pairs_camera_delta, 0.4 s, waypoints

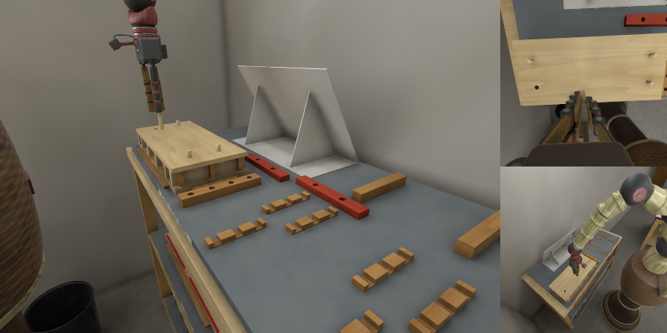R -273 -179 796, 3 92 38, 51 31 -80, 10. Base. Camera 321, -3 -92 -38

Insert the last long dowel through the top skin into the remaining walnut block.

position x=-63 y=-34 z=+127 rotation rx=+0.5 ry=-0.2 rz=+0.3 grip=-10 | base forward=+0 left=+0 turn_left=+0.0
